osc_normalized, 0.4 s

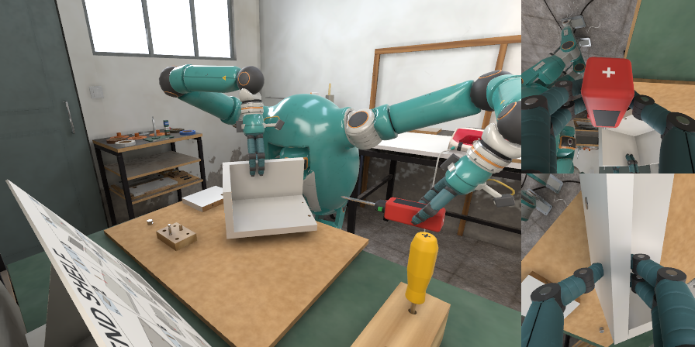R 407 34 162, 14 12 -98, 76 62 19, 12, tips 0 -12 143, 12 17 147, -12 17 147. L 386 435 116, -9 -51 -86, 99 -16 0, 35, tips 0 25 144, 12 -27 146, -12 -27 146. Base. Camera 1002 434 391, -80 -51 -32, -54 84 -3

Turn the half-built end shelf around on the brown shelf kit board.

[-0.091, 0.005, -0.022, -0.006, -0.010, -0.594, 1.00, 0.000, 0.000, 0.000, 0.000, 0.000, 0.000, 0.000, 0.000, 0.000, 0.000, 0.000, 0.000, 0.000, 0.000, 0.000, 0.67, 0.000, 0.000, 0.000, 0.000, 0.000, 0.000, 0.000, 0.000, 0.000, 0.000, 0.000, 0.000]
